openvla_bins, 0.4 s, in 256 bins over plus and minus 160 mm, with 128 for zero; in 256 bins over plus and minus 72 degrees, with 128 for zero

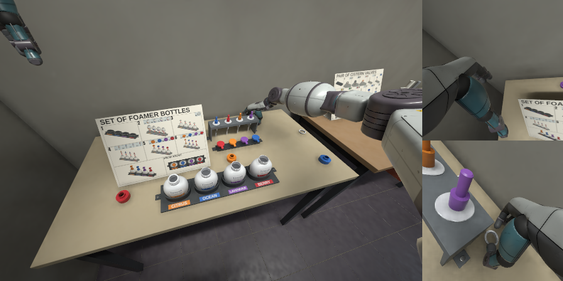R 273 -129 961, 0 73 69, -65 -52 55, 26, tips 24 26 134, 25 90 136, 8 54 90. L -431 -212 336, 0 73 68, 72 47 -51, 119, tips 21 14 152, 30 -130 154, 6 -130 154. Base. Head -14 44. Camera 579, 0 -72 -69

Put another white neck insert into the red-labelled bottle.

128 133 133 128 128 128 60 128 127 127 128 129 127 128 128 132 128 128 128 128 128 128 255 128 128 128 128 128 128 128 128 128 128 128 128 128 128
